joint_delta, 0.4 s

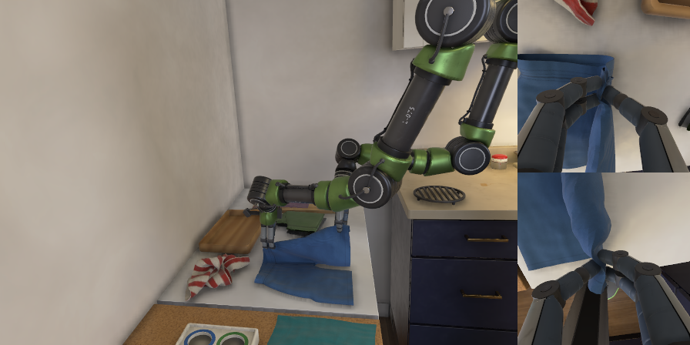R joints -34 8 92 39 -88 99, 430 94 141, 8 4 -100, 44 -90 0, 0, tips 0 -11 144, 12 1 146, -12 3 145. L joints 9 18 67 44 -69 99, 621 221 79, 10 -5 -99, 49 -87 9, 0, tips 0 7 146, 12 -10 147, -12 -9 146. Torso joints 767. Base. Camera -167 997 644, 70 -66 -27, -71 -70 -9

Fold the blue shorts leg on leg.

R517499485509502478500t500527484i500476486m500479488 L487509482487517511500t500469479i500525487m500523488 B500500500
